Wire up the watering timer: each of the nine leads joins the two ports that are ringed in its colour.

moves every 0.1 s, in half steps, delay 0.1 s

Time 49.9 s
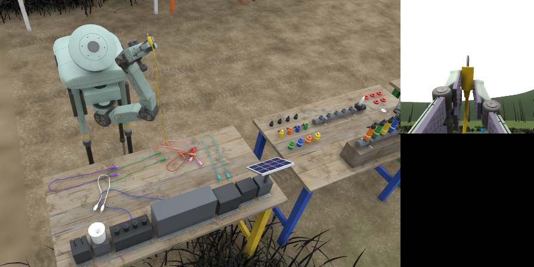C545 R458675543552435445428500431013e449801590

R493502492502504501500
R497500497
hold
R500500500
hold
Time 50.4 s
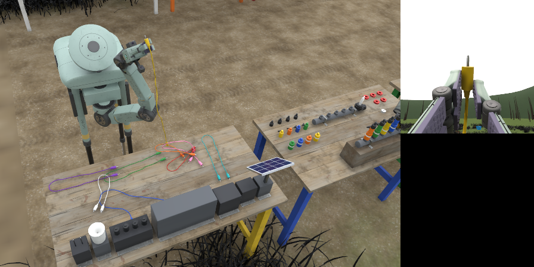C545 R456675541551436443426501433013e448801588

hold
hold
hold
hold
hold
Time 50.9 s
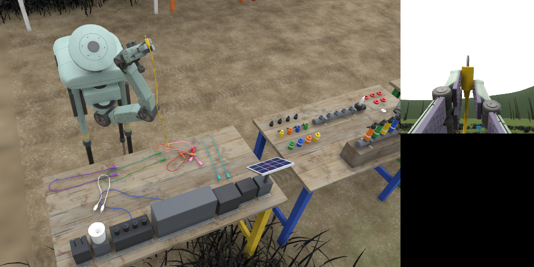C545 R456675541551436443426501433013e448801588

hold
hold
hold
hold
hold
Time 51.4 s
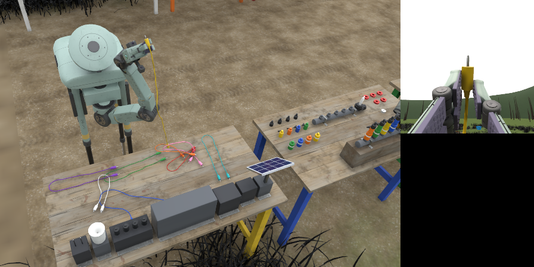C545 R456675541551436443426501433013e448801588

hold
hold
hold
hold
hold
Re507494519
